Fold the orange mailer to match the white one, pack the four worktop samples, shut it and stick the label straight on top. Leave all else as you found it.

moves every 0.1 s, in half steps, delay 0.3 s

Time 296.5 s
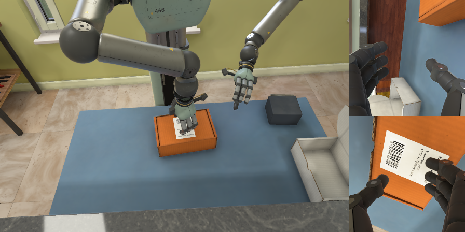C550 R501679396491598515552518417057t500462645i523536647m500536647r477537647e440577380 L558673412470531410495594534059t500539645i523462646m500463647r477463647e629610517

R498526499
R496526500
R496516498
R497514501
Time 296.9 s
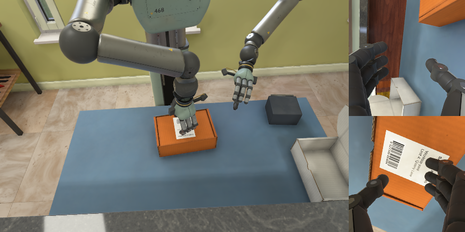C550 R501681395491598515552518417057t500462645i523536647m500536647r477537647e441579380 L558673412470531410494594534059t500539645i523462646m500463647r477463647e629610517

R498512504
R496510505
R496506505502498501500
R496492505
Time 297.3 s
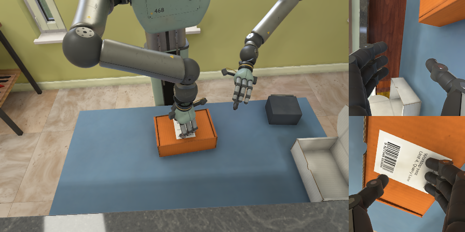C550 R501685395491599515552517416056t500462645i523536646m500535646r477535646e441580380 L558673412470531410495594534059t500539645i523462646m500463647r477463647e629610517

R495478511m500501500r500501501
R494484539
R488502567
R490512552
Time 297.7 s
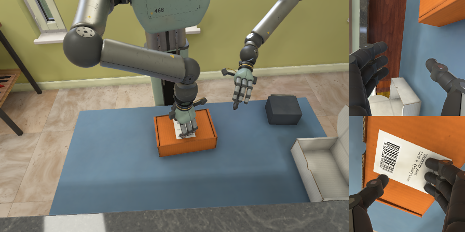C550 R501684395491599514553517417057t500462645i523536646m500536646r477536646e441579380 L558673411470531410494594534059t500539645i523462646m500463647r477463647e629610516

R496512518
R497514501
R497512501
R497510503
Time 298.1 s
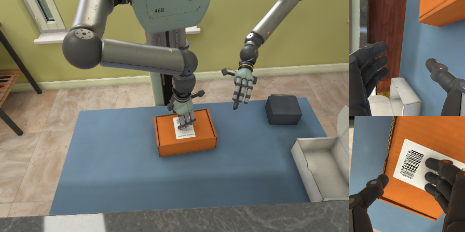C550 R499684405491598515553517417057t500462645i523536646m500536646r477536647e441582380 L558673412470531410495594534059t500539645i523462646m500463647r477463647e629610517

R495506502
R495492502m500501501
R494478508r500502501
R494484539e504492500 L497498501e500502500
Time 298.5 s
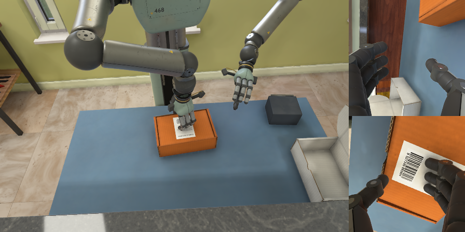C550 R500685405491599514553517417056t500462645i523535646m500535646r477535646e441582380 L558673412470531410494594534059t500539645i523462646m500463647r477463647e629610517

R488502567e511506500 Le501502498
R490512552
R496512520r500499500
R497514503
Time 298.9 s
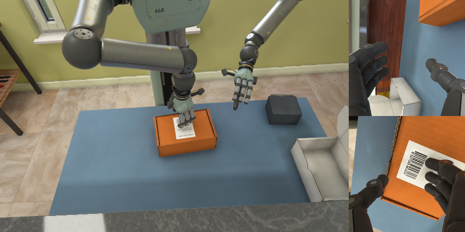C550 R498683410491598515553518417057t500462645i523536646m500536647r477537647e441582380 L558673411470531410494594534059t500539645i523462646m500463647r477463647e629610516

R498514499
hold
Rr500502501
hold
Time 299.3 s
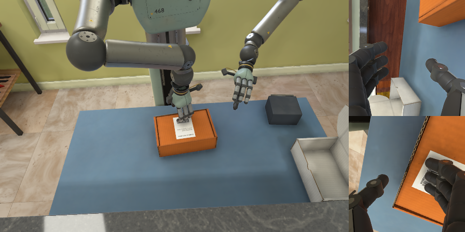C550 R498685414491599515553517417056t500462645i523536646m500535646r477535646e442584380 L558673412470531410494594534059t500539645i523462646m500463647r477463647e629610516

Rr500503501
Rm500503501
Ri500502501r500504501
Rm500504501
R495502502r500505501
R495496502
R497490501m500504500
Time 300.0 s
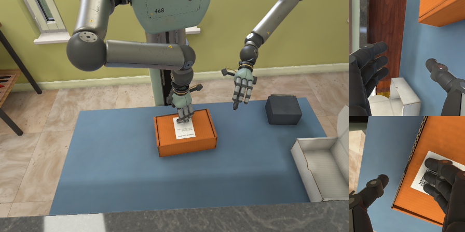C550 R498685414492599514553516417055t500462645i523535646m500534646r477534646e442584380 L558673412470531410494594534059t500539645i523462646m500463647r477463647e629610516

R494480499t500499500i500502500m500504500r500505501
R470454498502500496500t500495500i500505500m500505500r500505500
R443432495502500490500t500494500i500506500m500505500e410442500
R415442489504500482500e363448514
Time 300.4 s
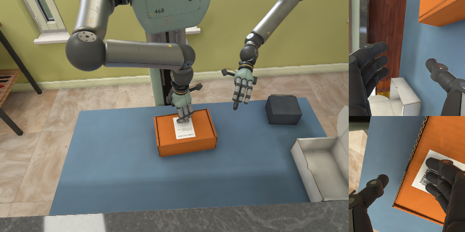C550 R498683414491598515553517417060t500462645i523537647m500539647r477539647e441582380 L558673411470531410494594534059t500539645i523462646m500463647r477463647e629610516

R399464486504500476500e328474534
R393476486505500474500t500498500
R395478485505500474500
R396482487504500476500
